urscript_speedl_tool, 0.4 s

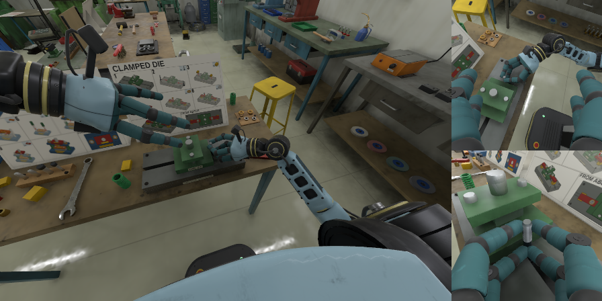R -43 424 342, -89 37 28, 30 0 96, 6, tips 19 -10 131, 19 12 131, -19 6 130, -19 -5 130. L -119 191 232, 69 60 41, 58 -12 -80, 112, tips 19 66 131, 19 -66 131, -19 -66 131, -19 66 131. Base. Camera 504, 0 79 61, 100 0 0

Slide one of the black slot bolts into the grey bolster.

speedl(in_tool([0.000, 0.000, 0.000, 0.00, 0.00, 0.00]), a=5) # right
rq_move(192) # right
set_thumb([0.001, -0.056, 0.013]) # right
set_index([0.000, 0.073, 0.020]) # right
set_middle([0.000, 0.068, 0.020]) # right
set_ring([0.000, -0.076, 0.022]) # right
speedl(in_tool([0.000, 0.000, 0.000, 0.00, 0.00, 0.00]), a=5) # left
rq_move(0) # left
set_thumb([0.000, 0.000, 0.000]) # left
set_index([0.000, 0.000, 0.000]) # left
set_middle([0.000, 0.000, 0.000]) # left
set_ring([0.000, 0.000, 0.000]) # left
set_base([0.000, 0.000, 0.000])
